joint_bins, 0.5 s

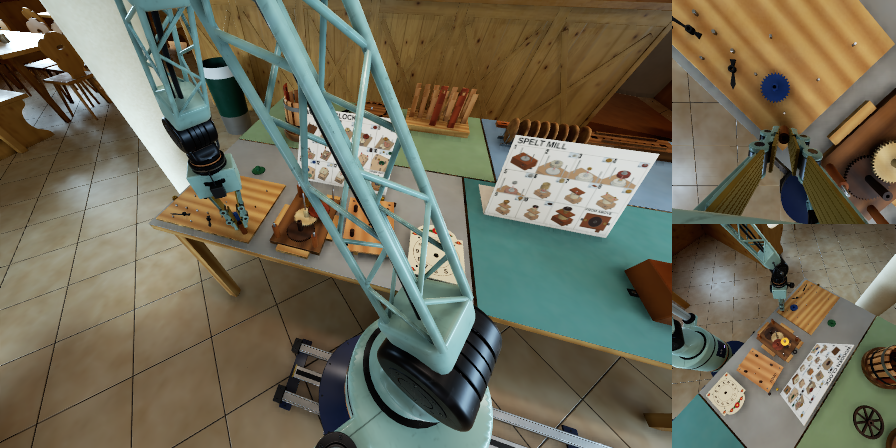R joints -19 34 117 0 29 28, 661 214 64, 0 0 -100, -15 -99 0, 18. Torso joints 36. Base. Head -30 50. Camera 46 172 671, 55 -32 -77, -50 -87 0

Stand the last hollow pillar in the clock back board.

133 117 128 128 139 123 14 128 128 128 128 128 128
